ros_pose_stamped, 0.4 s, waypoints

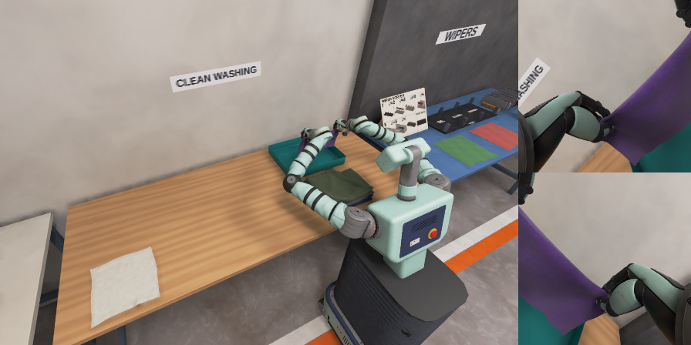R 689 -97 251, 39 1 -92, 92 0 39, 1, tips 12 36 102, 14 50 105, 3 48 104. L 689 108 251, 40 0 -92, -92 0 -40, 0, tips 15 -37 102, 20 -48 105, 3 -47 104. Base. Camera -322 828 1064, 70 -30 -65, -41 -91 -2
right_pose: {position: {x: 0.6888, y: -0.0975, z: 0.2510}, orientation: {x: 0.692, y: 0.693, z: 0.144, w: 0.140}}
right_gripper: {position: 0.0005}
right_thumb: {thumb_x: 0.0121, thumb_y: 0.0359, thumb_z: 0.1023}
right_index: {index_x: 0.0139, index_y: 0.0499, index_z: 0.1048}
right_middle: {middle_x: 0.0032, middle_y: 0.0482, middle_z: 0.1043}
left_pose: {position: {x: 0.6886, y: 0.1077, z: 0.2506}, orientation: {x: -0.692, y: 0.693, z: -0.142, w: 0.144}}
left_gripper: {position: 0.0000}
left_thumb: {thumb_x: 0.0150, thumb_y: -0.0374, thumb_z: 0.1023}
left_index: {index_x: 0.0200, index_y: -0.0483, index_z: 0.1054}
left_middle: {middle_x: 0.0026, middle_y: -0.0467, middle_z: 0.1042}
base: {forward: 0.0000, left: 0.0000, turn_left: 0.000}

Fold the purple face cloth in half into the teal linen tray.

right_pose: {position: {x: 0.6835, y: -0.0955, z: 0.1967}, orientation: {x: 0.698, y: 0.699, z: 0.115, w: 0.109}}
right_gripper: {position: 0.0000}
right_thumb: {thumb_x: 0.0163, thumb_y: 0.0575, thumb_z: 0.0912}
right_index: {index_x: 0.0168, index_y: 0.0316, index_z: 0.0970}
right_middle: {middle_x: 0.0039, middle_y: 0.0416, middle_z: 0.1009}
left_pose: {position: {x: 0.6831, y: 0.1101, z: 0.1967}, orientation: {x: -0.697, y: 0.699, z: -0.112, w: 0.115}}
left_thumb: {thumb_x: 0.0164, thumb_y: -0.0586, thumb_z: 0.0907}
left_index: {index_x: 0.0165, index_y: -0.0298, index_z: 0.0966}
left_middle: {middle_x: 0.0036, middle_y: -0.0391, middle_z: 0.1003}
base: {forward: 0.0003, left: 0.0006, turn_left: 0.001}
